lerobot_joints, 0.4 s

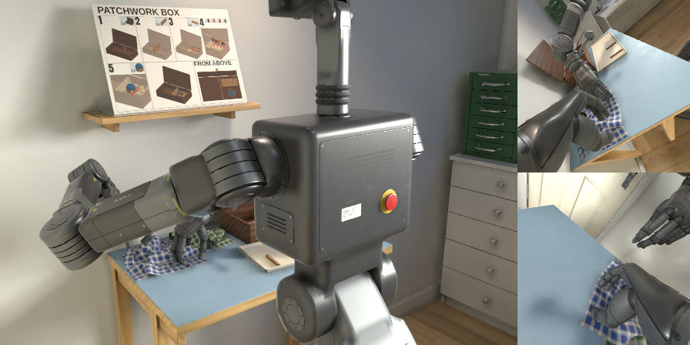R joints 67 11 -85 64 98 -52 -51, 487 76 22, 0 4 -100, -4 100 4, 43, tips 16 18 124, 24 76 125, 6 76 126, -10 40 66, -22 39 60. L joints 56 44 -49 80 -84 83 115, 491 231 112, 0 0 -100, 0 100 0, 26, tips 15 -26 125, 24 -67 126, 6 -68 126, -10 -40 66, -22 -39 60. Torso joints 321. Base. Camera -631 630 604, 79 -56 -26, -59 -81 -2
{"right_j1.pos": 67.4, "right_j2.pos": 11.1, "right_j3.pos": -84.7, "right_j4.pos": 64.3, "right_j5.pos": 98.4, "right_j6.pos": -51.7, "right_j7.pos": -51.0, "right_grip.pos": 45, "right_thumb_x.pos": 15.5, "right_thumb_y.pos": 17.9, "right_thumb_z.pos": 124.0, "right_index_x.pos": 23.8, "right_index_y.pos": 76.1, "right_index_z.pos": 125.3, "right_middle_x.pos": 6.4, "right_middle_y.pos": 75.8, "right_middle_z.pos": 125.7, "right_ring_x.pos": -10.0, "right_ring_y.pos": 40.5, "right_ring_z.pos": 65.8, "right_little_x.pos": -21.5, "right_little_y.pos": 39.2, "right_little_z.pos": 59.8, "left_j1.pos": 56.2, "left_j2.pos": 44.3, "left_j3.pos": -49.1, "left_j4.pos": 80.0, "left_j5.pos": -83.6, "left_j6.pos": 83.1, "left_j7.pos": 115.1, "left_grip.pos": 27, "left_thumb_x.pos": 14.7, "left_thumb_y.pos": -26.1, "left_thumb_z.pos": 124.5, "left_index_x.pos": 23.6, "left_index_y.pos": -67.3, "left_index_z.pos": 125.9, "left_middle_x.pos": 6.2, "left_middle_y.pos": -67.6, "left_middle_z.pos": 125.6, "left_ring_x.pos": -9.9, "left_ring_y.pos": -40.1, "left_ring_z.pos": 65.9, "left_little_x.pos": -21.6, "left_little_y.pos": -39.5, "left_little_z.pos": 59.8, "t1.pos": 320.5, "forward.pos": 0.0, "left.pos": 0.0, "turn_left.pos": 0.0}

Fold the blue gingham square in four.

{"right_j1.pos": 66.8, "right_j2.pos": 10.7, "right_j3.pos": -84.6, "right_j4.pos": 63.5, "right_j5.pos": 98.3, "right_j6.pos": -51.4, "right_j7.pos": -51.7, "right_grip.pos": 45, "right_thumb_x.pos": 15.4, "right_thumb_y.pos": 18.1, "right_thumb_z.pos": 124.0, "right_index_x.pos": 23.8, "right_index_y.pos": 76.2, "right_index_z.pos": 125.3, "right_middle_x.pos": 6.4, "right_middle_y.pos": 76.0, "right_middle_z.pos": 125.8, "right_ring_x.pos": -10.0, "right_ring_y.pos": 40.5, "right_ring_z.pos": 65.4, "right_little_x.pos": -21.2, "right_little_y.pos": 39.3, "right_little_z.pos": 59.5, "left_j1.pos": 56.2, "left_j2.pos": 44.3, "left_j3.pos": -49.1, "left_j4.pos": 79.9, "left_j5.pos": -83.6, "left_j6.pos": 83.1, "left_j7.pos": 115.1, "left_grip.pos": 28, "left_thumb_x.pos": 14.8, "left_thumb_y.pos": -25.8, "left_thumb_z.pos": 124.6, "left_index_x.pos": 23.6, "left_index_y.pos": -67.3, "left_index_z.pos": 125.9, "left_middle_x.pos": 6.1, "left_middle_y.pos": -67.7, "left_middle_z.pos": 125.7, "left_ring_x.pos": -10.0, "left_ring_y.pos": -40.1, "left_ring_z.pos": 66.0, "left_little_x.pos": -21.2, "left_little_y.pos": -39.8, "left_little_z.pos": 59.0, "t1.pos": 320.5, "forward.pos": 0.0, "left.pos": 0.1, "turn_left.pos": 0.0}
